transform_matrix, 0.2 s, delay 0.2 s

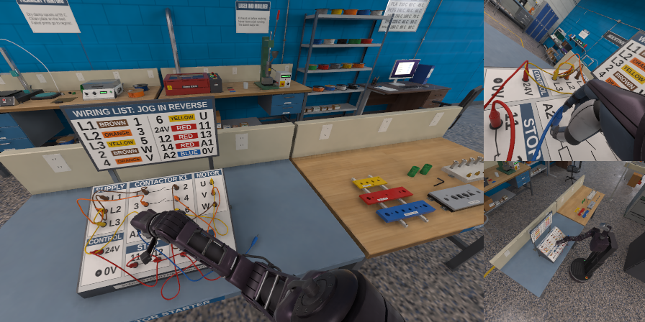R 575 -64 154, 38 9 -92, 87 32 38, 15, tips 12 20 104, 13 59 105, 6 37 60, -9 34 55, -18 33 50. Base. Head -43 35. Camera 115 -62 670, 60 -56 -58, -69 -73 0
matrix: -0.329 0.867 0.375 0.575 0.944 0.319 0.090 -0.064 -0.041 0.384 -0.922 0.154; gripper: 0.015; thumb: 0.012 0.020 0.104; index: 0.013 0.059 0.105; middle: 0.006 0.037 0.060; ring: -0.009 0.034 0.055; little: -0.018 0.033 0.050
base: 0.000 0.000 0.000
head: -0.755 0.612

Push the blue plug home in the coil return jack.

matrix: -0.291 0.861 0.417 0.573 0.947 0.323 -0.006 -0.067 -0.140 0.393 -0.909 0.146; gripper: 0.016; thumb: 0.013 0.019 0.104; index: 0.012 0.059 0.105; middle: 0.006 0.037 0.062; ring: -0.009 0.034 0.056; little: -0.018 0.032 0.049
head: -0.752 0.613
